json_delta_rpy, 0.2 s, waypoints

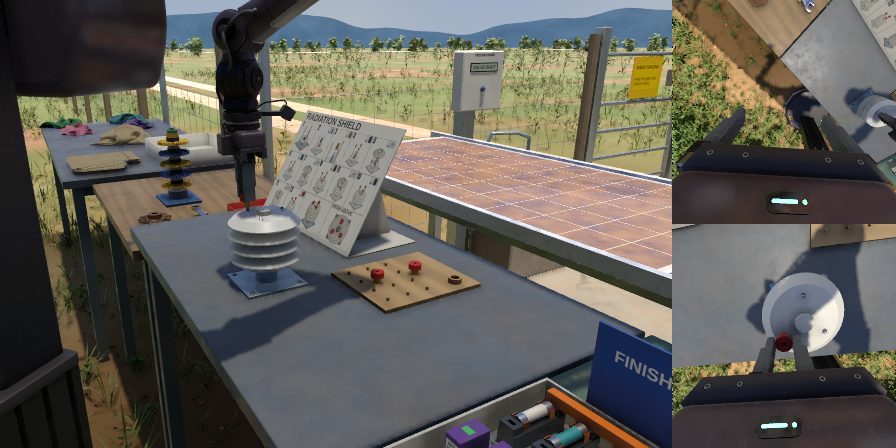R 359 -100 174, 0 0 -100, -66 -75 0, 24. L 462 318 443, 0 0 -100, 0 -100 0, 110. Base. Camera -511 -593 440, 89 32 -32, 34 -94 0

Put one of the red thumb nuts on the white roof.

{"right": {"position": {"x": -0.3, "y": 0.1, "z": -1.8}, "grip": 0.00}, "left": {"position": {"x": 0.0, "y": 0.1, "z": 0.0}, "rotation": {"roll": 0.1, "pitch": -0.1, "yaw": 0.0}}}
